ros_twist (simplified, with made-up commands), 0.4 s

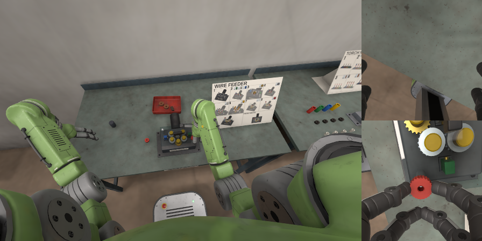R 415 -142 127, 0 0 -100, 99 -13 0, 20, tips 18 -18 146, 18 17 146, -18 4 146, -18 -6 147. L 419 423 211, 0 0 -100, 49 -87 0, 126, tips 18 74 147, 18 -74 147, -18 -74 147, -18 74 147. Base. Head -8 58. Camera 100 -9 830, 52 -8 -85, -14 -99 0

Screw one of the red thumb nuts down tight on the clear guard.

right_twist: {linear: {x: -0.002, y: 0.000, z: -0.002}, angular: {x: 0.00, y: 0.00, z: 0.00}}
right_gripper: {position: 0.026}
right_thumb: {thumb_x: 0.000, thumb_y: -0.042, thumb_z: 0.013}
right_index: {index_x: -0.001, index_y: 0.055, index_z: 0.022}
right_middle: {middle_x: 0.000, middle_y: 0.054, middle_z: 0.029}
right_ring: {ring_x: 0.000, ring_y: -0.055, ring_z: 0.029}
left_twist: {linear: {x: 0.000, y: 0.000, z: 0.000}, angular: {x: 0.00, y: 0.00, z: 0.00}}
left_gripper: {position: 0.126}
left_thumb: {thumb_x: 0.000, thumb_y: 0.000, thumb_z: 0.000}
left_index: {index_x: 0.000, index_y: 0.000, index_z: 0.000}
left_middle: {middle_x: 0.000, middle_y: 0.000, middle_z: 0.000}
left_ring: {ring_x: 0.000, ring_y: 0.000, ring_z: 0.000}
cmd_vel: {linear: {x: 0.000, y: 0.000}, angular: {z: 0.000}}
head: {pan: 0.00, tilt: 0.00}
